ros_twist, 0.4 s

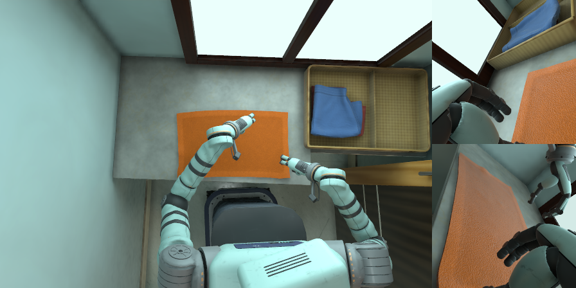R 319 -139 811, 4 9 -100, 62 78 9, 38, tips 13 14 104, 18 65 105, 3 65 105. L 471 17 843, 5 -10 -99, -64 76 -11, 39, tips 13 -14 105, 18 -64 105, 3 -65 105. Base. Camera 280 139 1989, 11 -1 -99, -5 -100 0

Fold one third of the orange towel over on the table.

right_twist: {linear: {x: -0.001, y: 0.008, z: -0.019}, angular: {x: -0.10, y: 0.02, z: 0.35}}
right_gripper: {position: 0.038}
right_thumb: {thumb_x: 0.000, thumb_y: 0.000, thumb_z: 0.000}
right_index: {index_x: 0.000, index_y: 0.000, index_z: 0.000}
right_middle: {middle_x: 0.000, middle_y: 0.000, middle_z: 0.000}
left_twist: {linear: {x: 0.049, y: -0.186, z: -0.050}, angular: {x: 0.13, y: 0.05, z: -0.58}}
left_gripper: {position: 0.038}
left_thumb: {thumb_x: 0.000, thumb_y: 0.000, thumb_z: 0.000}
left_index: {index_x: 0.000, index_y: 0.000, index_z: 0.000}
left_middle: {middle_x: 0.000, middle_y: 0.000, middle_z: 0.000}
cmd_vel: {linear: {x: 0.000, y: 0.000}, angular: {z: 0.000}}
